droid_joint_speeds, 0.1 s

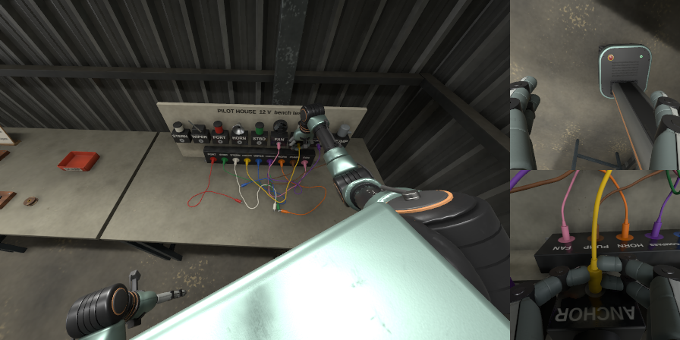R joints 27 32 72 26 -93 -72, 560 -491 174, 14 -7 -99, 46 89 0, 6, tips 0 -13 128, 12 9 130, -12 12 131. L joints -33 7 139 7 -105 91, 232 248 131, 0 -1 -100, -9 -100 1, 126, tips 0 75 145, 12 -74 147, -12 -74 147. Torso joints 906. Base. Head -26 53. Camera 117 -32 799, 54 -26 -80, -44 -90 0

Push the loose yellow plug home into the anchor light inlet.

[-0.01, 0.00, 0.02, 0.00, -0.01, 0.01, 0.82, 0.000, -0.063, 0.021, 0.000, 0.053, 0.011, 0.000, 0.052, 0.011, -0.01, 0.02, 0.00, 0.02, 0.01, 0.02, 0.00, 0.000, 0.000, 0.000, 0.000, 0.000, 0.000, 0.000, 0.000, 0.000, 0.000, 0.000, 0.000, 0.00, 0.00, 0.00]
